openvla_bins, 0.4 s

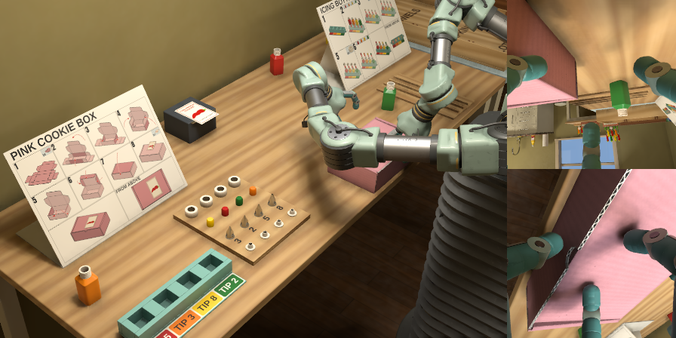R 395 -52 1851, -30 60 74, -71 -66 25, 60, tips 0 -36 146, 34 19 147, -33 19 147. L 265 -149 1953, 49 38 79, -82 -11 56, 81, tips 0 48 146, 43 -25 147, -42 -24 146. Base. Camera 1123, 1 -81 -59

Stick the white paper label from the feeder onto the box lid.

142 97 122 100 148 147 60 128 131 129 125 127 128 132 126 128 115 112 113 128 128 128 80 128 118 128 121 132 128 135 132 128 128 128 128
